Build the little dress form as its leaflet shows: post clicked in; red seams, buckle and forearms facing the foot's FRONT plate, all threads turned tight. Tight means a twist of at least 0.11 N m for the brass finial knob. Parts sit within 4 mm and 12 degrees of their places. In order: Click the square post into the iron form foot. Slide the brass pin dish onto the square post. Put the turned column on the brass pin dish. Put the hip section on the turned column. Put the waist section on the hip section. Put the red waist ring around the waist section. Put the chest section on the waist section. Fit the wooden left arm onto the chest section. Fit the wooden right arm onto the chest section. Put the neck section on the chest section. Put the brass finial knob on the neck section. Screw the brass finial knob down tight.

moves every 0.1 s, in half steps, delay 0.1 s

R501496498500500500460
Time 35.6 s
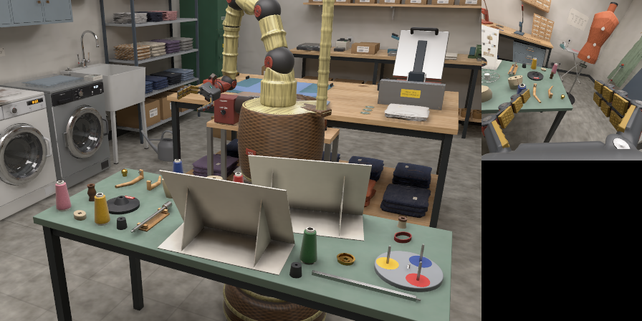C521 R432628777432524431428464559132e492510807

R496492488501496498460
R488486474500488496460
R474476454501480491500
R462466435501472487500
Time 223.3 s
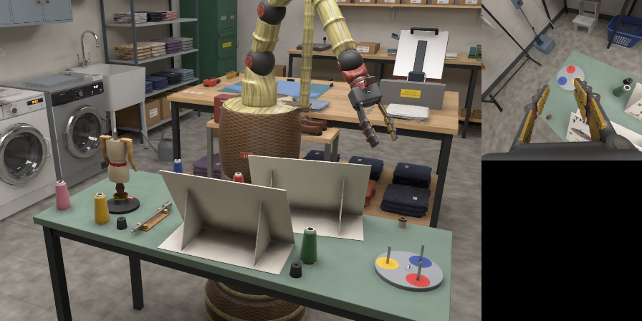C521 R613611596532576443406518471056e548482696

R590520560487482513500
R585526557487482513500
R575546546490484513500
R564568534491486511500
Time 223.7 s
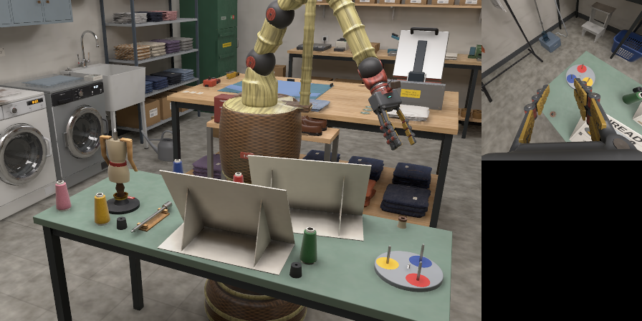C521 R633617607531574440409504458056e561485698

R541588521
R523598509498496499500
R508602502
R500602500
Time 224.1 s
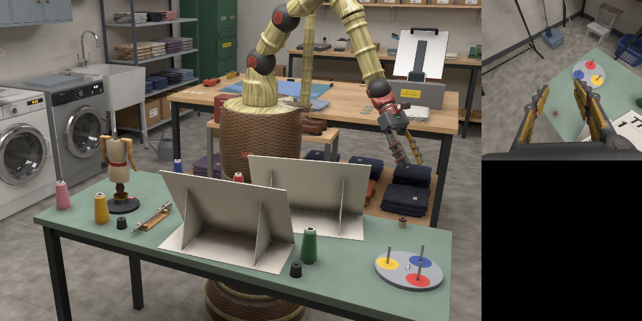C521 R641638611531573439412499453056e575497693

R498604499
R499604497
R499598497
R498586499
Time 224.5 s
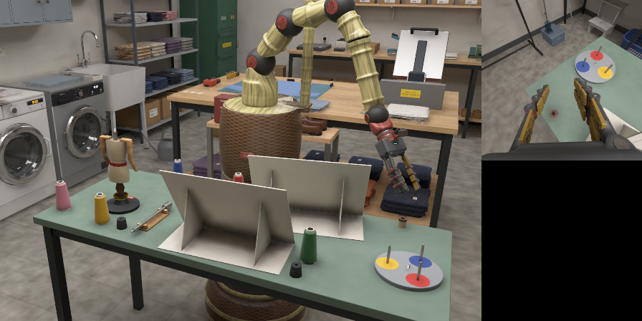C521 R642661610532573439412499453056e583515686

R496562500
R496538500
R497514501
hold
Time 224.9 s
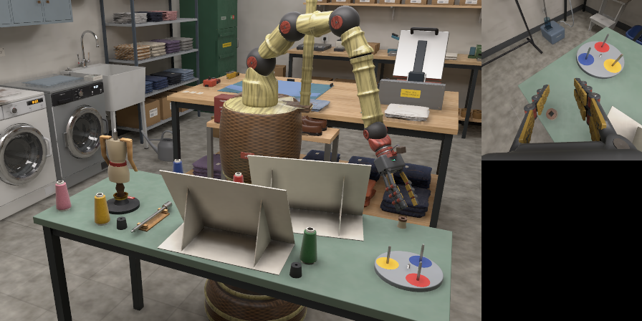C521 R642674609532573439412500453056e587527682

hold
R497496501
hold
hold
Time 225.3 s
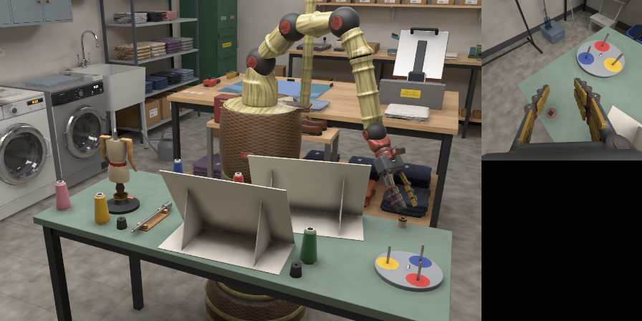C521 R642674609532573439412500453056e587528681

hold
hold
R496496502
R493496503
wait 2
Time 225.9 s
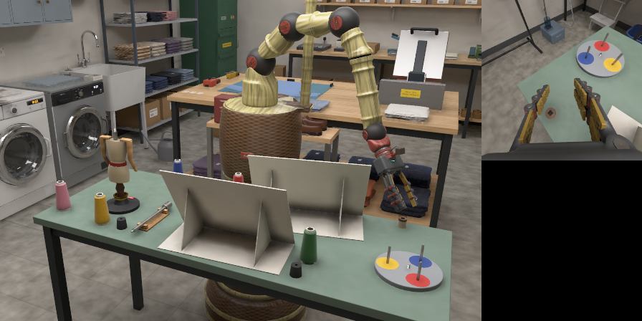C521 R642674609532573439412500453056e587528681

R498498503
R500508512502500501500
R502520520
R505528526502500501500
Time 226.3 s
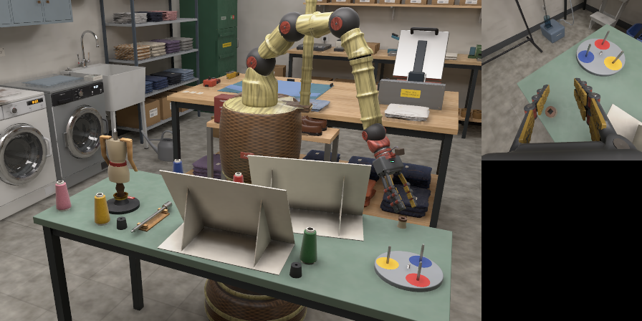C521 R642676610532574440412500453056e587528681

R506534529502500501500
R506536529502500501500
R504534528503500502500
R504532528
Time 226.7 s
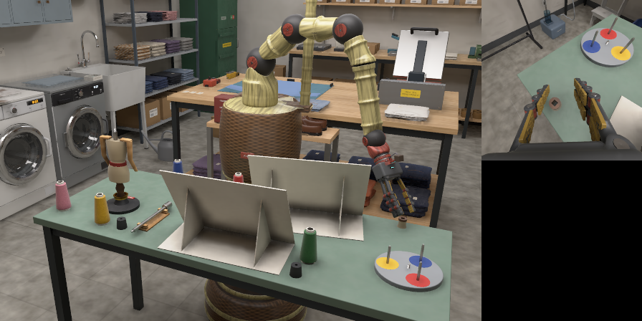C521 R643684616531575441412499453056e591534682

R506532529503500499500
R505530526503500499500
R502522520
R500510512502500501500
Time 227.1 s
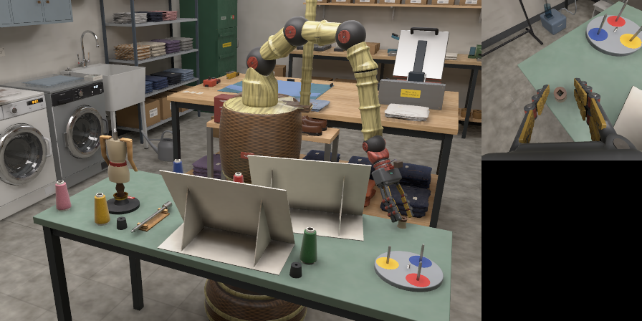C521 R644692622530576443412500453056e595539684

hold
hold
R498496503500500500462
hold
hold
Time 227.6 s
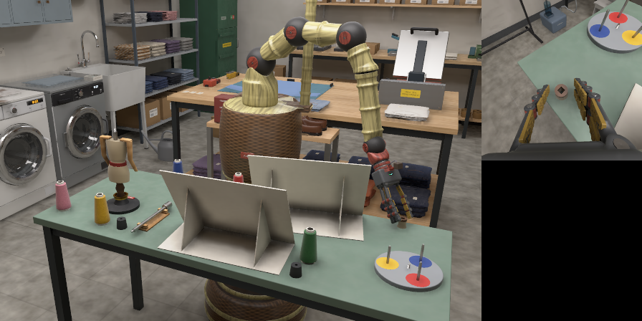C521 R645693622530577443412500453056e595541684

hold
hold
hold
hold
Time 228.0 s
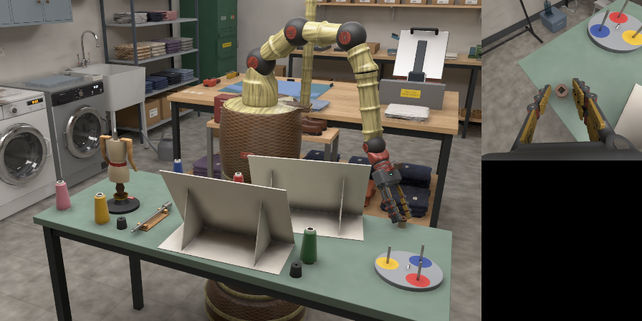C521 R645693622530577443412500453045e596541684

hold
hold
hold
hold
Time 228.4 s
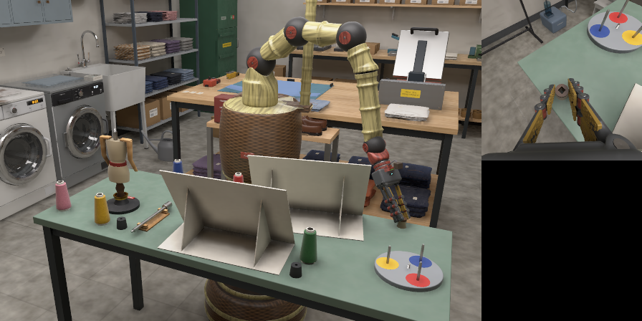C521 R645693622530577443412500453029e595541684

hold
hold
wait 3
R498476503
R498452503
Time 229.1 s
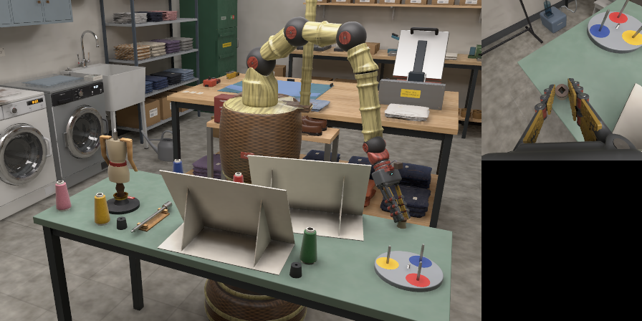C521 R645693622530577443412500453029e596541684

R497428505
R494416506
R496402507
R496394507
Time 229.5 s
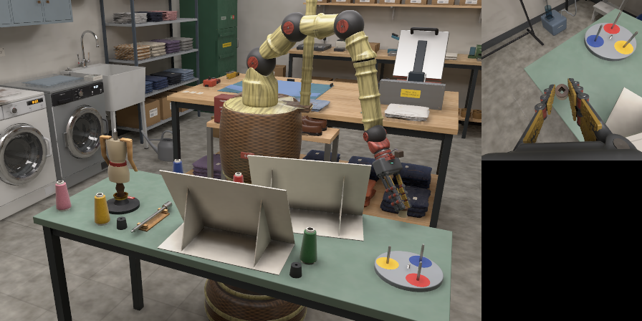C521 R644680623530577443412500453029e592529687

R496388507
R496388507
R496388507
R497388505
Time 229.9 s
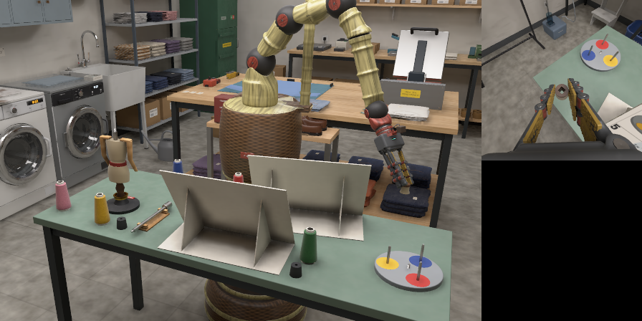C521 R644656624530577443412500453029e584510694

R495388504
R491388504
R476392493500502500500
R460402480500504500500
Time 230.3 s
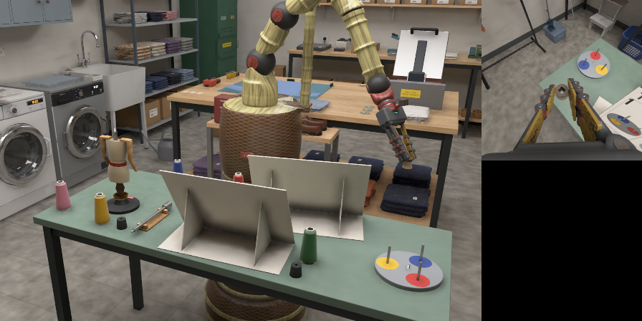C521 R643632625530577443412500453029e574492701

R440420464500512500500
R425438450500518500500
R417458444500518500500
R414466441499518502500
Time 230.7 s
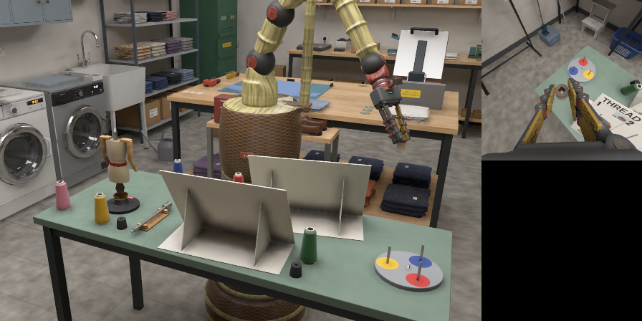C521 R631615617527577442408501460029e562481704

R412468441499518502500
R410470445500518500500
R407470448498518499500
R405472449498518499500
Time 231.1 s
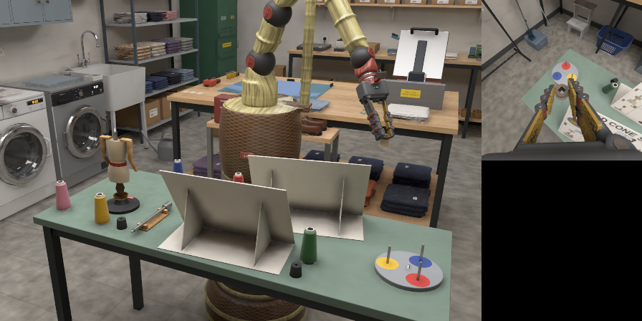C521 R612608604519577439404502472029e553478702

R404472451498520499500
R403472455499520502500
R400474460499518502500
R399476462500518500500
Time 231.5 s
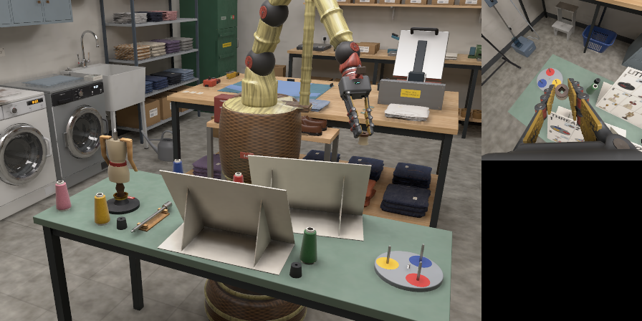C521 R591603593511576437401502485029e544475700

R397478465500518500500
R396480471499518502500
R396480474497518501500
R394480478498520499500
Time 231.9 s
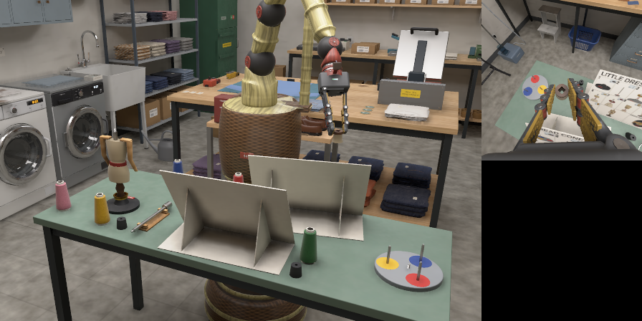C521 R569599584503577436400503498029e536473700

R394480482500520500500
R393480484499518502500
R392484488499518502500
R392486493500518500500
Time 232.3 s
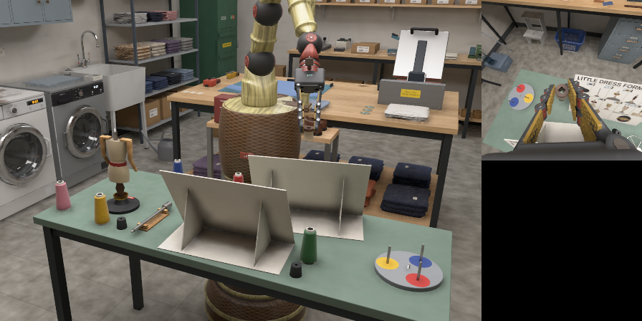C521 R546595579495576436401503512029e528472700

R392486497500518500500
R390488500500518500500
R390488503500520500500
R390490508499520502500
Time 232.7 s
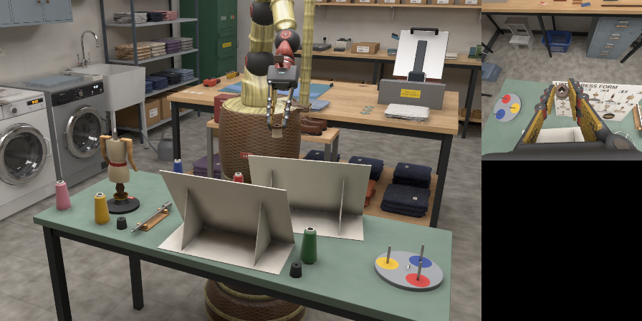C521 R522593577487577437403504525029e521471700

R391490513499518502500
R392492516500518500500
R391494520500518500500
R392496523499520502500
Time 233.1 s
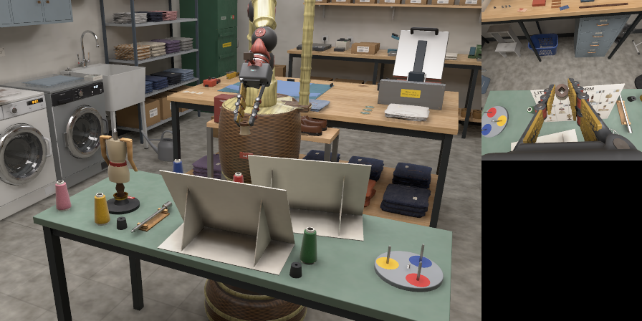C521 R498592579479577439408505538029e514470702

R392496528499520502500
R394496531500518500500
R395498534500518500500
R397498538500520500500
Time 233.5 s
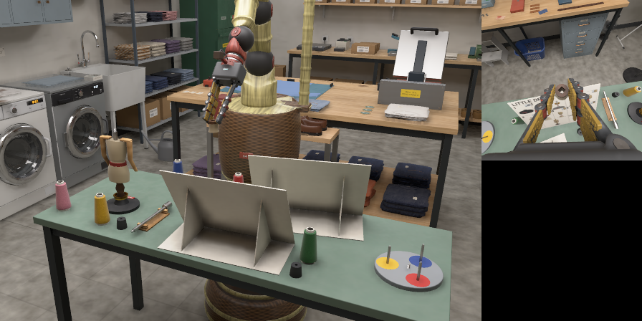C521 R474592584471576442414505550029e508470703

R398500543499520502500
R399500546499518502500
R401504550502518501500
R402506553502518501500
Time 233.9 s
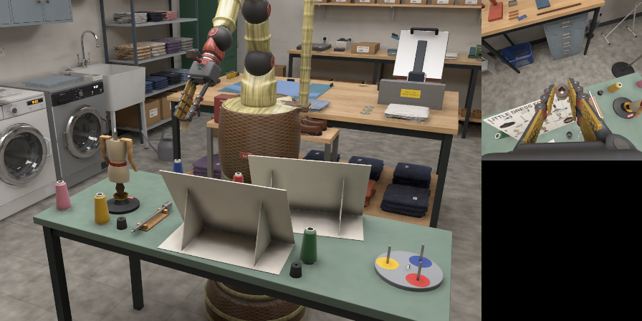C521 R452592593464576447421505561029e502470705

R405506557500520500500
R407506560500520500500
R409508564501518503500
R413508566501518503500
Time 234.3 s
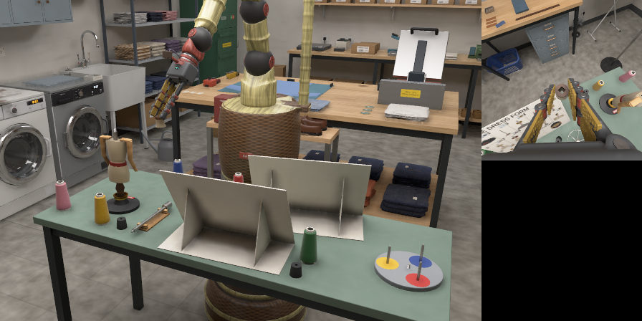C521 R430594604457577452430506572029e495470707

R415510570500520500500e467504501
R418512572500520500500e465504500
R422514574499518502500e468506502
R425514576501518503500e469510505
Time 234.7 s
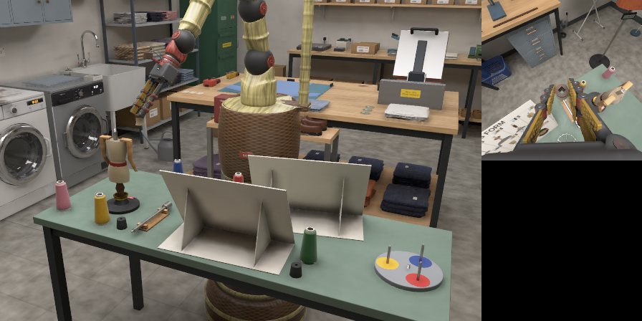C521 R411597619451577459441506580029e489471710

R426514579502518501500e468510506
R429514581502518501500e466512505
R431516578502518501500e466512505
R436514574500518500500e465512504
